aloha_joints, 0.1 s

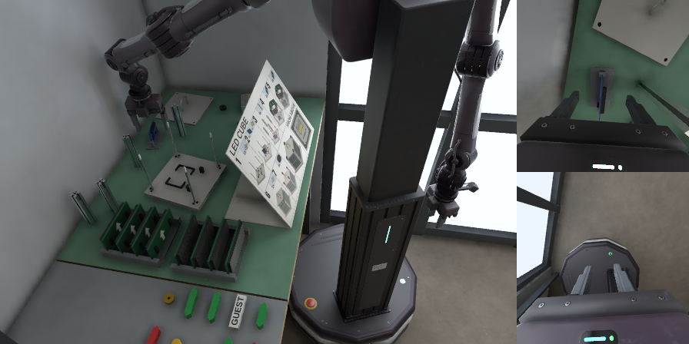R joints -2 15 -128 25 11 -15 -145, -40 -258 592, 0 0 -100, -100 0 0, 40. L joints 30 55 -37 31 -63 -14 35, 384 614 877, 0 0 -100, -22 -98 0, 87. Torso joints 941. Base. Camera -739 412 1724, 69 -9 -72, -21 -97 -8
[0.526, 0.957, -0.650, 0.542, -1.102, -0.236, 0.612, 0.79, -0.041, 0.255, -2.241, 0.439, 0.194, -0.258, -2.533, 0.36, 0.941, 0.000, 0.000, 0.000]

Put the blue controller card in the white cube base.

[0.517, 0.955, -0.648, 0.542, -1.089, -0.229, 0.609, 0.50, -0.042, 0.255, -2.241, 0.438, 0.194, -0.258, -2.533, 0.37, 0.941, 0.000, 0.000, 0.000]
